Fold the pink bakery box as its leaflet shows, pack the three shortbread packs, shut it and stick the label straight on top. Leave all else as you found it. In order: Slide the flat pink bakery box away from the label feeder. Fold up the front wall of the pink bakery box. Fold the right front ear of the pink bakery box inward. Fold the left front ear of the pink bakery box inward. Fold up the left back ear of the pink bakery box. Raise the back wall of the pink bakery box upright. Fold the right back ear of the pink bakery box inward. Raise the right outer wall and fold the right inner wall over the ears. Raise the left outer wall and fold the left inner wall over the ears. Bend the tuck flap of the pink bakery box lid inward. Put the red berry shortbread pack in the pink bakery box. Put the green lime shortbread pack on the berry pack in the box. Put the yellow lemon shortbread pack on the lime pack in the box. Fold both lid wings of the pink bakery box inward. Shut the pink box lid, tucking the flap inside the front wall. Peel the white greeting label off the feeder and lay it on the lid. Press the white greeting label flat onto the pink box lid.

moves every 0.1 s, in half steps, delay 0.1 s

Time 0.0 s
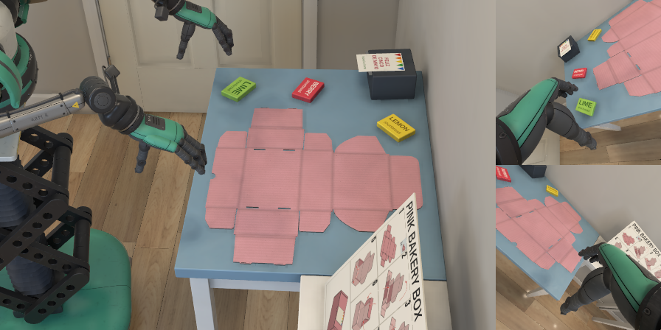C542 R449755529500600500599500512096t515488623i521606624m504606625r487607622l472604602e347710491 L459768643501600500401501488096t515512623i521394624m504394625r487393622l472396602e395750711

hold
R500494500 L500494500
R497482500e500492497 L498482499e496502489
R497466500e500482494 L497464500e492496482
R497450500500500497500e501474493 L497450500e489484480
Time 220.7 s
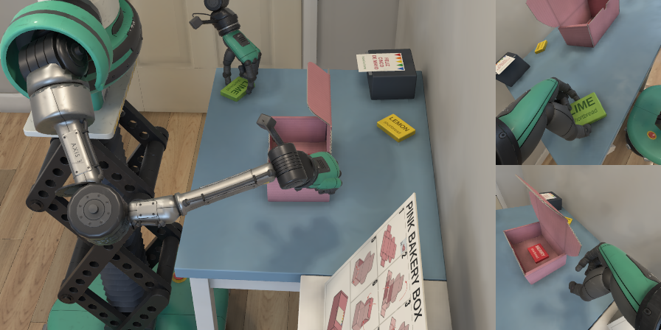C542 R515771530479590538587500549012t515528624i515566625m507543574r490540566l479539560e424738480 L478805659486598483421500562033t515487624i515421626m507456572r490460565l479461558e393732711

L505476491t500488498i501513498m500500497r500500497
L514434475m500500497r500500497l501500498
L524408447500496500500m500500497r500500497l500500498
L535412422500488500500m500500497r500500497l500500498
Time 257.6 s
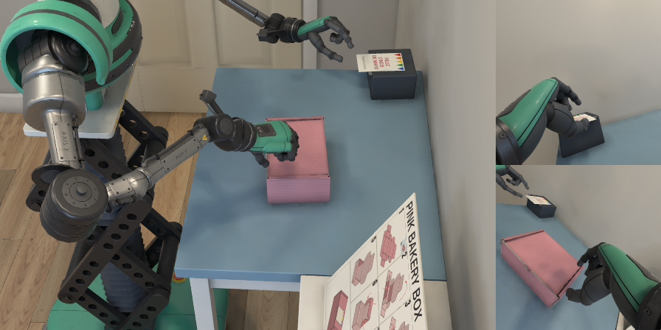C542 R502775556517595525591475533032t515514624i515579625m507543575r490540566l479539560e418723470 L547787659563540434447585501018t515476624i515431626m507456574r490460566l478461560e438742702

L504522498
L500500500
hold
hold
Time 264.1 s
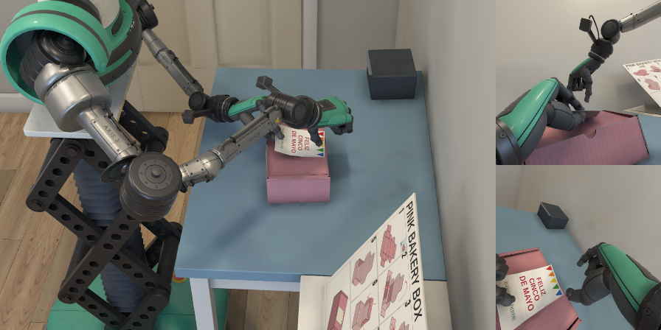C542 R530776574512597523580477556032t515514624i515579625m507543575r490540566l479539560e446731488 L502782580564540434447585500000t514462624i517451625m507456566r490458559l479460554e414765681

R508522570
R505532568500498500500
R501534533 L502500501
R499530507
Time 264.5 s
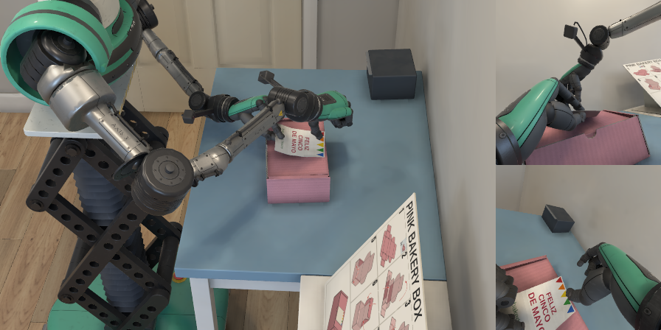C542 R531781585512597523579477556032t515514624i515579625m507543575r490540566l479539560e450735496 L502782580564540434447585500000t514462624i517451625m507456566r490458559l479460554e414765681

R497522500
R498510499
hold
hold
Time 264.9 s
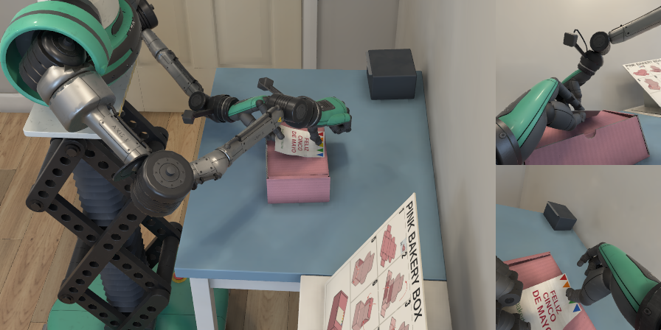C542 R531784585512597523579476556032t515514624i515579625m507543575r490540566l479539560e449737496 L502782580564540434447585500000t514462624i517451625m507456566r490458559l479460554e414765681

hold
hold
R500502500
R500508500
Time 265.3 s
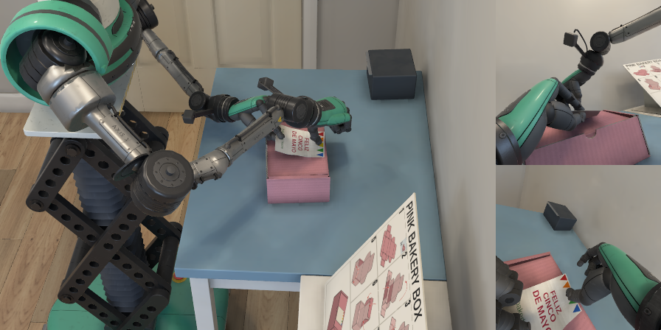C542 R531784585512597523579476556032t515514624i515579625m507543575r490540566l479539560e449737496 L502782580564540434447585500000t514462624i517451625m507456566r490458559l479460554e414765681

R500514500
R500514500
R500516500
hold
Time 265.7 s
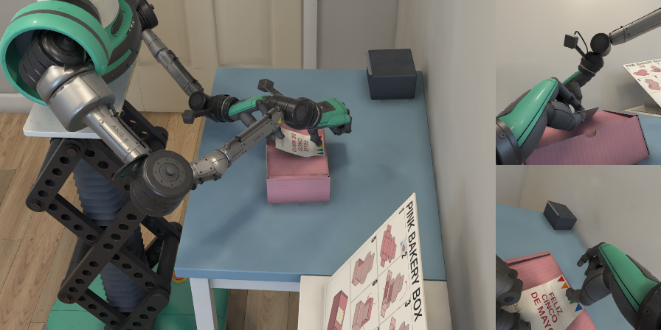C542 R531785585512596523579476556032t515515624i515579625m507543575r490540566l479539560e450737497 L502782580564540434447585500000t514462624i517450625m507456566r490458559l479460554e414765681

Lt501495499i501505498
Lt501494498i501507497m500500499l500499499
Lt501495499i501505498r500500499
Lt501497499i501503499
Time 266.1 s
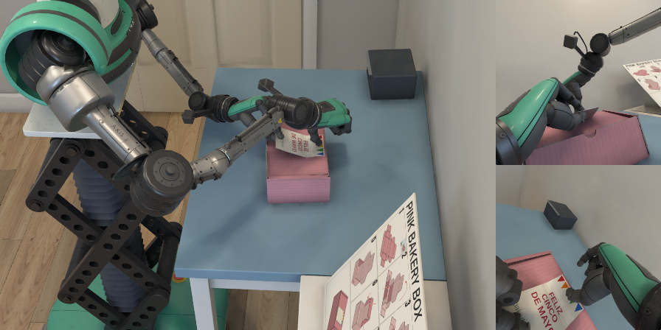C542 R531785585512597523579477556032t515515624i515579625m507543575r490540566l479539560e450737497 L502782580564540434447585500000t514462624i517451625m507456566r490458559l478459553e414765681

R500518500t499499501 Lt500499500i500501500r499500500l500501500
Lt500501500i500499500m500500501r500500501l500501501
R500516500 Lt500502500
Li500498500
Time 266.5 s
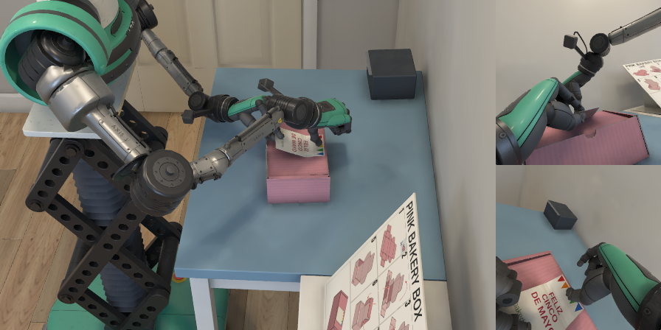C542 R531785585512597523579477556031t515515625i515579625m507543575r490540566l479539560e450737497 L502782580564540434447585500000t514464624i517452625m507456566r490458559l478460554e414765681

Rt499498500 Lt501502500i499494501
Lt501505500i498488501m500500501r500500501l501500501
Lt501508500i497481502m500500504r500502503l501501502
Rt499498500 Li498487500m500500506r500502503l501502503
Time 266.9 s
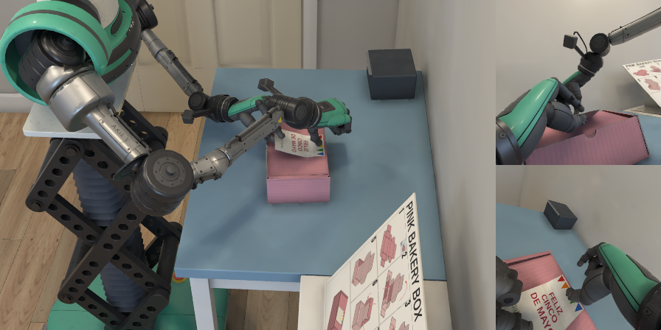C542 R531785585512597523579477556032t515515624i515579625m507543575r490540566l479539560e450737497 L502782580564540434447585500006t514470625i516442626m507456568r490459560l479460555e414765681

Lt502505499i499495499r500502503
Li500501499m500501503r500500502l500500502
Lm500500502r500500502
Lt503500500r500500502l500500501
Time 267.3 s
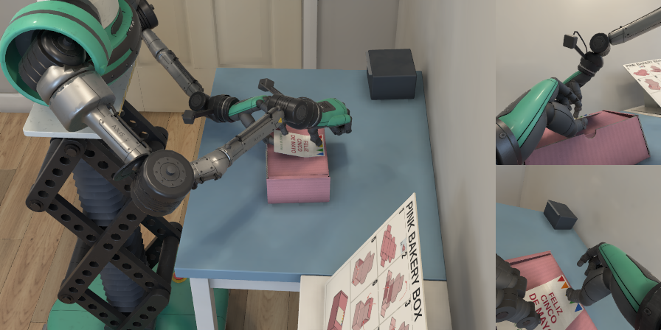C542 R531785585512597523579477556032t515514624i515579625m507543575r490540566l479539560e450737497 L502782580564540434447585500012t514474624i515437625m507457573r490460564l479461558e414765681

Lr500500502l500500502
Lt503499500
Lt503499500
Lt503498500
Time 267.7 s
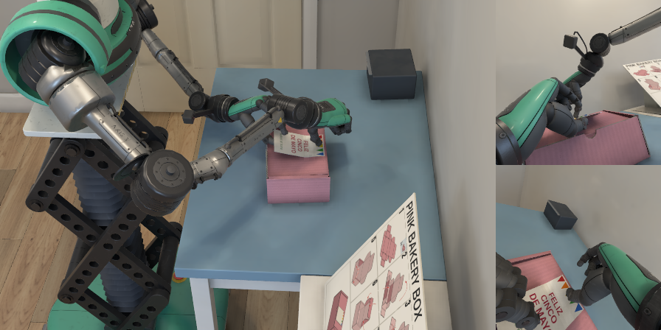C542 R531785585512597523579477556032t515514624i515579625m507543575r490540566l479539560e450737497 L502782580564540434447585500012t515474624i515437625m507456574r490460566l479461559e414765681

Rt499498501
Lt502498501
Lt501499501
Lt499498500
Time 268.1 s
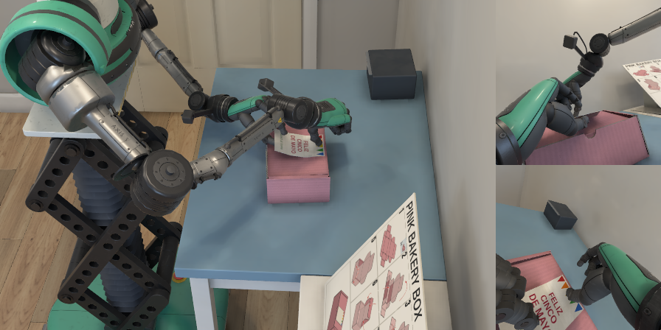C542 R531785585512597523579477556032t515515625i515579625m507543575r490540566l479539560e450737497 L502782580564540434447585500010t517472625i515437625m507456574r490460566l479461560e414765681

Lt498497500
L499500502
L493500502t499499500
Rt499497500 L483500504
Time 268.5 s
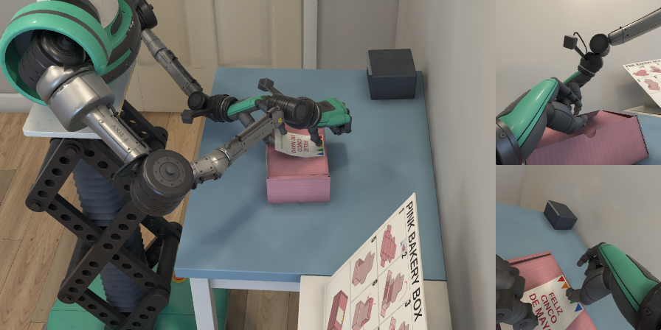C542 R531785585512597523579477556032t515515625i515579625m507543575r490540566l479539560e450737497 L501782580564540434447585500007t515469624i515437625m507456574r490460566l479461560e413765681

L478502507
L480494530502504507500e490476539
L485480566503512518500e493448581
L512478581504516522500e506440587
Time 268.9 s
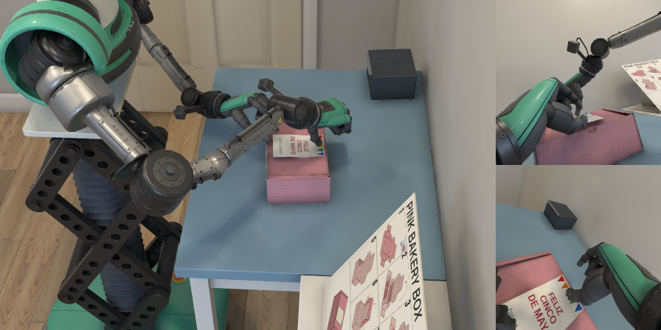C542 R531785585512597523579477556032t515515624i515579625m507543575r490540566l479539560e450737497 L497780587560544433443582502008t515469624i515437625m507456574r490460566l479461560e411760689

Rt498496501 L548496567507512517500e525458556
L561516539
L541530517504500501500
Rt500497500 L513532503
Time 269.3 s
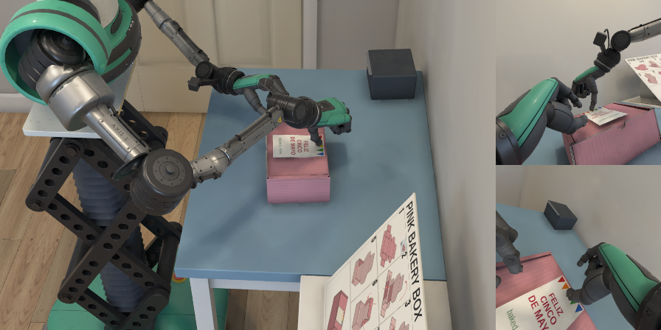C542 R531785585512597523579477556033t515514625i515579625m507543575r490540566l479539560e450737497 L504782596553550431437577508008t515469624i515437625m507456574r490460566l479461560e416755696

hold
hold
hold
hold
hold
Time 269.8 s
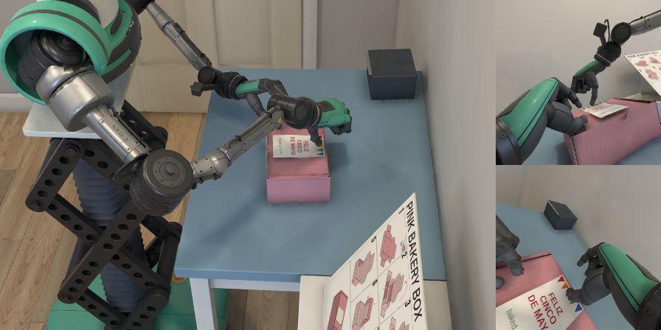C542 R531785585512597523579477556032t515514624i515579625m507543575r490540566l479539560e450737497 L504784596553550432437577509008t515469624i515437625m507456574r490460566l479461560e416755696

hold
L504502498
Rt499496500
hold
hold
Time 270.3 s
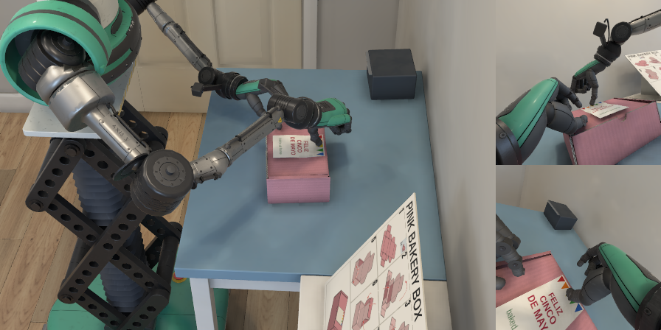C542 R531785585512597523579477556032t515514624i515579625m507543575r490540566l479539560e450737497 L504785596553550432437577509008t515469624i515437625m507456574r490460566l479461560e417755696

L503504500
L503510500
L503514500
L503518500
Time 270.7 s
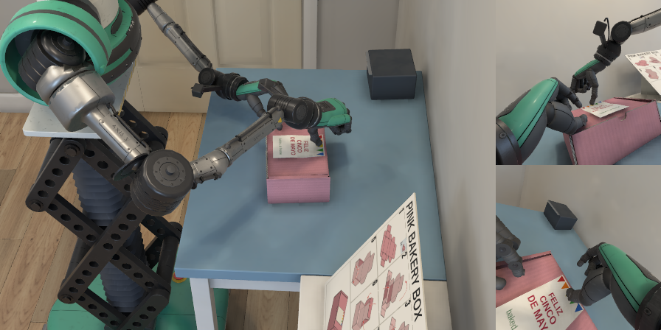C542 R531785585512597523579477556032t515514624i515579625m507543575r490540566l479539560e450737497 L505786596553550432438578508005t516467624i515437625m507456574r490460566l479461560e417755696

L503516500
Rt500496501 Lt497506501
Lt497509502
Lt496510502
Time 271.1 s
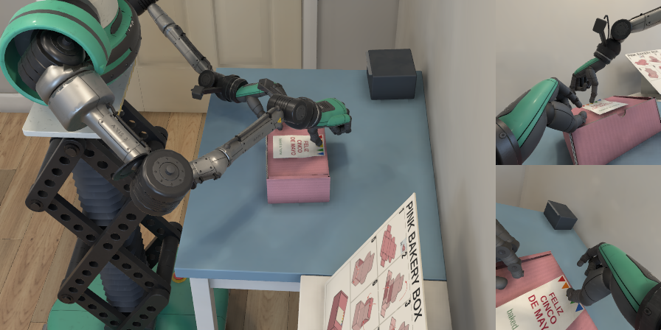C542 R531785585512597523579477556032t514515624i515579625m507543575r490540566l479539560e450737497 L504787596553550432438578508001t517462622i515437625m507456574r490460566l479461560e417755695

Lt495512503
Lt495513503
L503512500t495514503
Rt501495501 L503516500t494515503
L503518500t494516503
Rt501494500 Lt493518503
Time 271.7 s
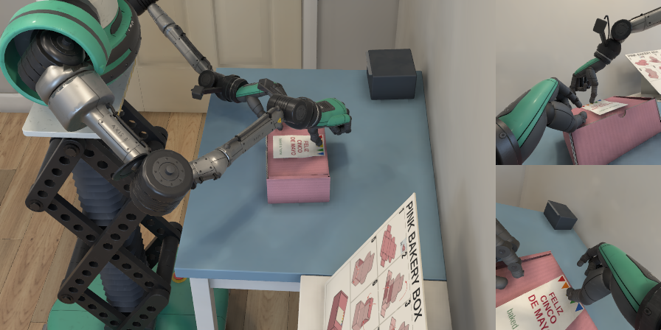C542 R531785585512597523579477557031t514515625i515579625m507543575r490540566l479539560e450737497 L504787596553550431438578508001t517462623i515437625m507456574r490460566l479461560e417755695

R501518498t501494500 L504516498t493520503
Lt492522503
Rt501494500 Lt492523503
Lt491524503
Rt501493500 Lt491525502
R498514499 Lt490526502
R497510500 L504520498t490527502
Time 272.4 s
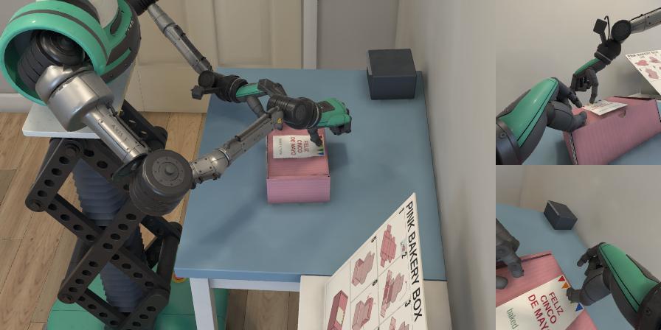C542 R531785585512597523579476557032t515515624i515579625m507543575r490540566l479539560e450737497 L504786596553549431438578508002t517463623i515437625m507456574r490460566l479461560e417755695

R490508499 Lt490528502
R482508500502500501500 L503520500t489529502
R473508501t502493501 L501518498t489530502
R466508500 Lt489530502
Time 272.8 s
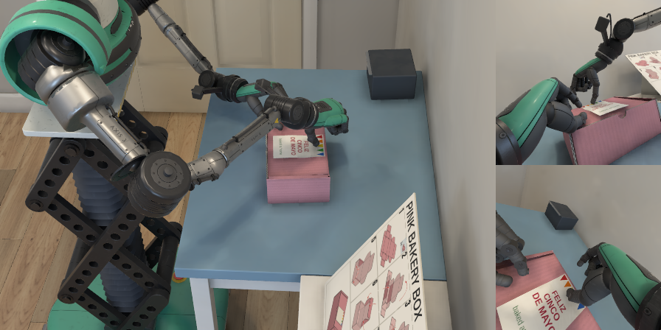C542 R528785585512597523579477557033t514514624i515579625m507543575r490540566l479539560e448738495 L505786596553549431438578508003t517465623i515437625m507456574r490460566l479461560e417755695

R450510499 Lt488531501
R433510501 Lt488531501
R424510503t502495500 Lt488532501
R426510503 L500520500t488532501
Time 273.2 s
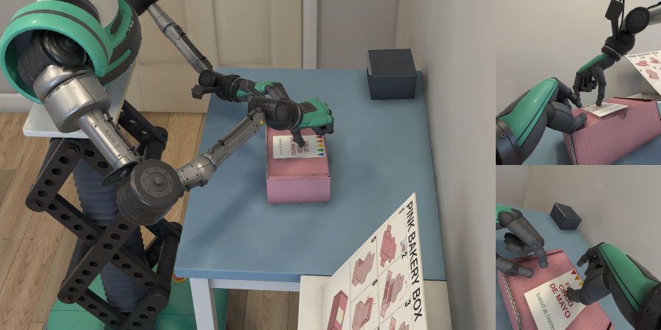C542 R517785585512597523579476556033t515514625i515579625m507543575r490540566l479539560e441740491 L505786596553549431438578508004t516466623i515437625m507456574r490460566l479461560e417755695

R450506515 L502518501
R481506537 Lt488532500
R520504541t501498500 Lt489532500
R554506526t501500500 Lt489532500
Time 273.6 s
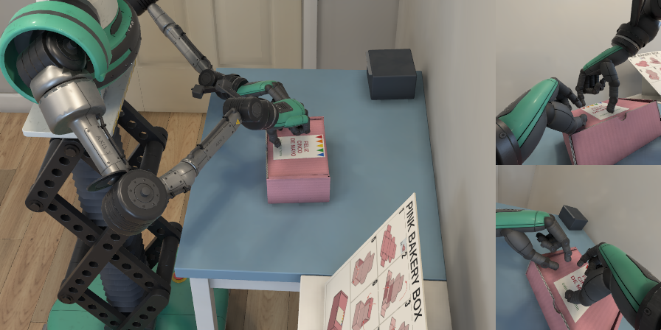C542 R509786589512596523579476556038t515509624i515579625m507543575r490540566l479539560e440743492 L505785596554549431438578508006t515468624i515437625m507456574r490460566l479461560e417755695

R577506508t501503500 L500520500
R588508499t499505500 L500520500
R581508488t498507500
R565508474t497507500
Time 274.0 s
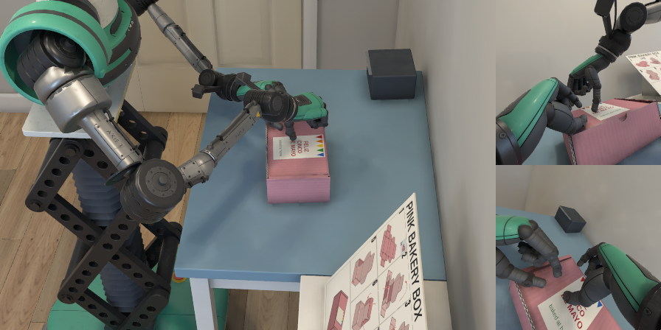C542 R523785591511597523579477557038t519508624i515579625m507543575r490540566l479539560e448741498 L505785596554549431438578508007t515469624i515437625m507456574r490460566l479461560e417755695

R539508455t495507500 L499520502t489531500
R515508434t494505500
R490508436t494502500 L499520502t489531500
R466508460t495499500 L499520502
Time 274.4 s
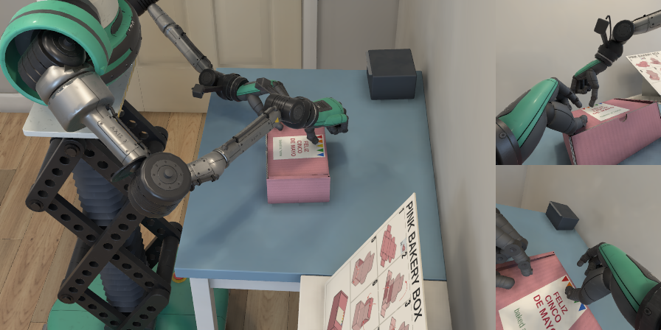C542 R529785582512597523579477556027t517519624i515579625m507543575r490540566l479539560e446738493 L505785596554549431438578507008t515470624i515437625m507456574r490460566l479461560e417755695

R444508486t496496500 L499520502
R423508497t498494501 L499520502t490529499
R416506502499500502500t500492501 L499520502t490528499
R422506502t501491501 L499518502
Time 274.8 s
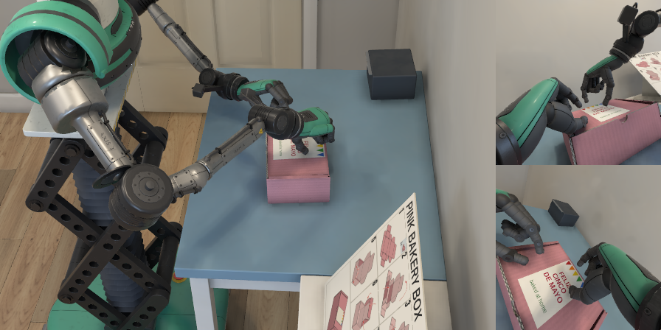C542 R517786578512596523579476556027t512520624i515579625m507543575r490540566l479539560e437738487 L505785596554549431438578508009t515471625i515437625m507456574r490460566l479461560e417755695

R445506503t502492501 Lt490527500
R472506502t503493500 Lt490526500
Rt503493500 Lt490525500
R500506500t504494500 Lt490524500
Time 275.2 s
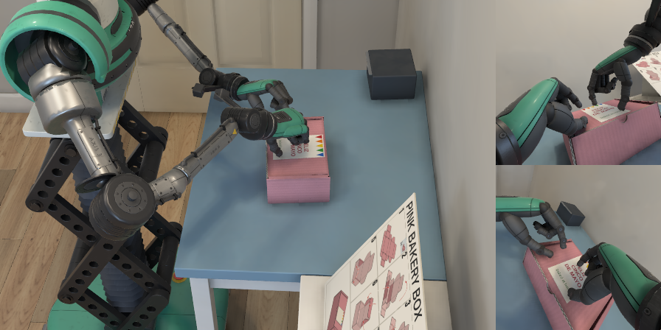C542 R507786579512597523579477556032t513515624i515579625m507543575r490540566l479539560e433739485 L505784596554549431438578508010t515472625i515437625m507456574r490460566l479461560e417755695

Lt490523500
R500502500 L499512502t491527499i500495500
R500474500t503495500 L500478503t491534498i500490500
R502446494 L502442504500500503500t492541496i500485500
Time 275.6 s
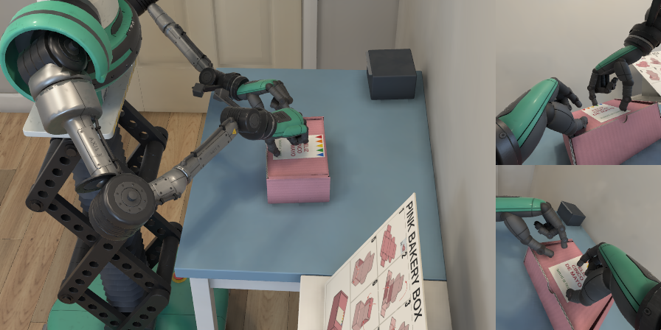C542 R507785578511597523579477556036t516511624i515579625m507543575r490540566l479539560e433738484 L505783596553550432437578508019t512479625i515433625m507456574r490460566l479461560e416755696

R504438471500500503500t500501500 L499438520500500503500t495534495i500488500
R500452442498500506500t499504500 L493456539500500503500
R500468402496502510500 L489472565500498503500t506486502
R499474372498502514500t499503500 L488478582t507477504
